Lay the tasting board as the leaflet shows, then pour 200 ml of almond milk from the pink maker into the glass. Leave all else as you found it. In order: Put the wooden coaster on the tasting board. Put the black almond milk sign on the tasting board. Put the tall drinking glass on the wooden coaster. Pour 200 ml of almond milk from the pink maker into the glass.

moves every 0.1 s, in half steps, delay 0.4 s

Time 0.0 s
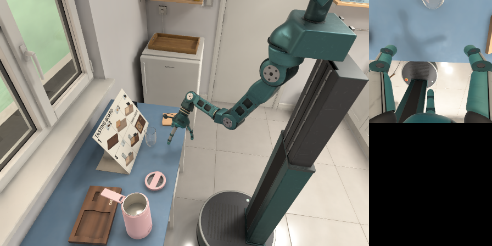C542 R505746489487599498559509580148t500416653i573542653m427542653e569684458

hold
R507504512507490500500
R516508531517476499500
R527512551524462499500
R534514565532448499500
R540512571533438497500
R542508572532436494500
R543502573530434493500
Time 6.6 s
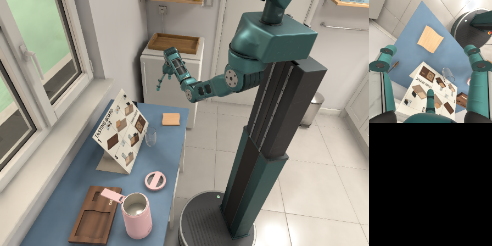C542 R491700551500600500508500400148t500416653i573542653m427542653e525663480

R501542498e500542500
R500540500e500542500
R500542500e500542500
R500542500e500542500
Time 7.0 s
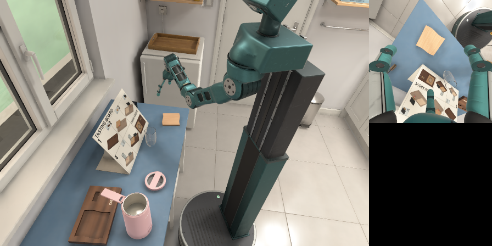C542 R491711551500600500508500400148t500416653i573542653m427542653e525673479

R500540500e500542500
R500540500e500542500
R500542500e500542500
R500540500e500542500
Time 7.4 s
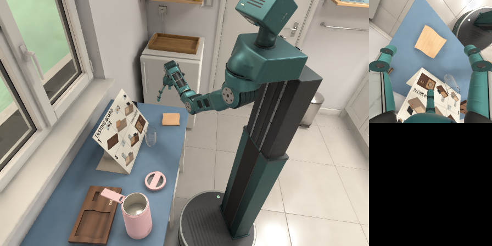C542 R491720551500600500508500400148t500416653i573542653m427542653e525682479

R501542498e500544500
R500542500e500542500
R500540500e500540500
R500538500e500540500
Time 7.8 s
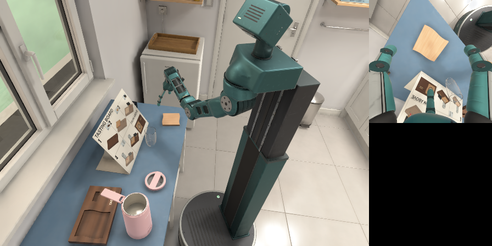C542 R491729551500600500508500400148t500416653i573542653m427542653e525691479

R500542500e500542500
R500542500e500542500
R500540500e500542500
R500534500e499540502
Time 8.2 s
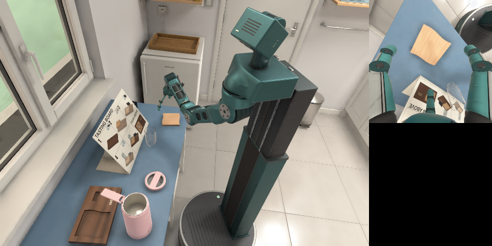C542 R491737551500600500508500400148t500416653i573542653m427542653e525700479

R501524498e499536502
R500514500e499520502
hold
hold
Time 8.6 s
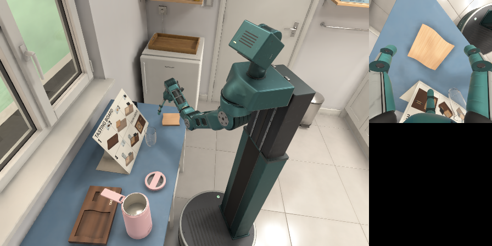C542 R491747551500600500508500400148t500416653i573542653m427542653e525709479

hold
hold
R502522501500502500500t500501500i499499500m501499500
R504546505500504500500t500505502i493496503m507496503
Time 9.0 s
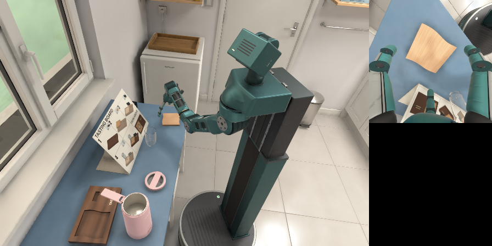C542 R491750551500600500508500400148t500416653i573542653m427542653e525714480

R504562505500504500500t500502500i499499500m501499500
R501566503500504500500t500504501i495497502m505497502
R500560500t500499499i502501499m498501499
R501546498i502501499m498501499
